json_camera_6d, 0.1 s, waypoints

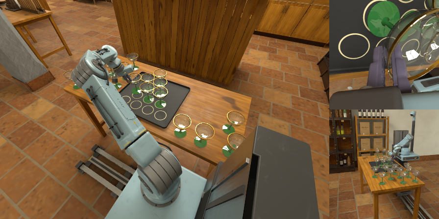R -235 -189 912, 39 59 71, 92 -28 -28, 9. Base. Camera 706, 0 -64 -76
{"arm": {"position": [-0.235, -0.189, 0.912], "rotation": [-0.031, -0.762, 0.647, 0.918, -0.277, -0.283], "gripper": 0.009}, "base": [0.000, 0.000, 0.000]}

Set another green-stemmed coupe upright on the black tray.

{"arm": {"position": [-0.235, -0.185, 0.916], "rotation": [-0.023, -0.764, 0.645, 0.919, -0.270, -0.288], "gripper": 0.000}, "base": [0.001, 0.000, 0.000]}
